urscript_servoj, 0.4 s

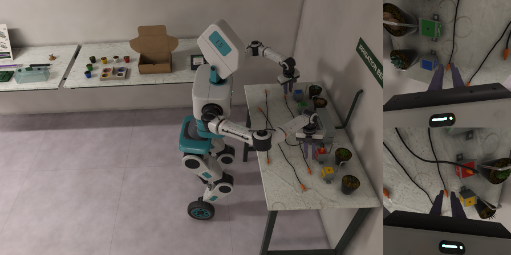R joints 104 37 -102 81 -93 87 -32, 583 -272 83, 18 -18 -97, 95 -24 22, 23. L joints 96 45 -86 98 -99 102 -11, 511 268 98, 15 21 -97, -87 -44 -23, 23. Torso joints 279. Base. Camera 171 -1424 1426, -13 70 -71, 99 13 -6
servoj([1.8095, 0.6482, -1.7858, 1.4122, -1.6283, 1.5253, -0.5590]) # right
rq_move(210) # right
servoj([1.6678, 0.7776, -1.4980, 1.7181, -1.7305, 1.7805, -0.1864]) # left
rq_move(210) # left
set_torso([0.279])
set_base([0.000, 0.000, 0.0000])

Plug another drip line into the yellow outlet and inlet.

servoj([1.8049, 0.4720, -1.8868, 1.2841, -1.6725, 1.6340, -0.7171]) # right
servoj([1.7618, 0.6402, -1.7329, 1.5888, -1.6904, 1.8181, -0.3792]) # left
set_base([0.000, 0.000, 0.0003])
